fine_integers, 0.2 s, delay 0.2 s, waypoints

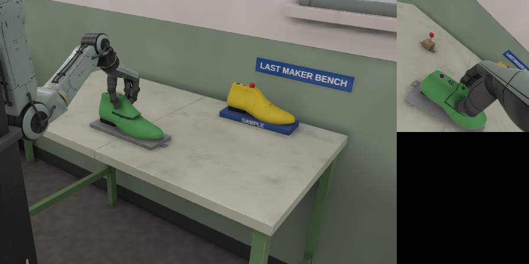R 544 -92 115, 0 -1 -100, 92 -39 0, 37, tips 20 26 148, 31 81 150, 8 84 149, -13 51 67. Base. Camera -720 -626 650, 89 18 -43, 22 -97 5
54387,-9204,11470,26108,17384,-76,3711,1998,2609,14834,3064,8096,14980,829,8364,14924,-1341,5132,6697,0,0,0

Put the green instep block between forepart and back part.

54355,-9185,10591,26064,17521,68,2276,2445,6515,13526,2877,6265,14393,719,6560,14241,-1339,5136,6690,38,0,2
